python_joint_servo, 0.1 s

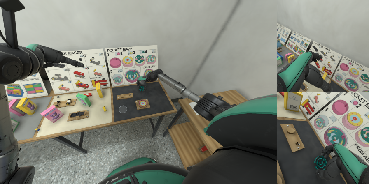R joints 40 38 -38 70 53 -48 -7, 606 -278 789, 1 -1 -100, 94 34 0, 46, tips 15 14 124, 24 74 125, 6 75 125, -10 41 62, -21 40 56. L joints 38 15 -23 134 6 -99 88, 499 78 1161, 51 -59 -62, -78 -62 -6, 96, tips 15 12 123, 21 -106 124, 4 -106 125, -13 -107 122, -28 -104 102. Torso joints 293. Camera 109 -31 1347, 61 -27 -74, -37 -93 3
right.servo_j([0.691, 0.661, -0.664, 1.225, 0.922, -0.842, -0.129])
right.gripper.move(0.046)
right.move_thumb(0.015, 0.014, 0.124)
right.move_index(0.024, 0.074, 0.125)
right.move_middle(0.006, 0.075, 0.125)
right.move_ring(-0.010, 0.041, 0.062)
right.move_little(-0.021, 0.040, 0.056)
left.servo_j([0.658, 0.270, -0.405, 2.346, 0.110, -1.732, 1.528])
left.gripper.move(0.096)
left.move_thumb(0.015, 0.012, 0.123)
left.move_index(0.021, -0.106, 0.124)
left.move_middle(0.004, -0.106, 0.125)
left.move_ring(-0.013, -0.107, 0.122)
left.move_little(-0.028, -0.104, 0.102)
torso.move(0.293)

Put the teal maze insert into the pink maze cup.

right.servo_j([0.576, 0.708, -0.630, 1.484, 0.608, -0.958, 0.384])
right.gripper.move(0.031)
right.move_thumb(0.015, 0.018, 0.124)
right.move_index(0.024, 0.073, 0.125)
right.move_middle(0.006, 0.073, 0.124)
right.move_little(-0.021, 0.040, 0.055)
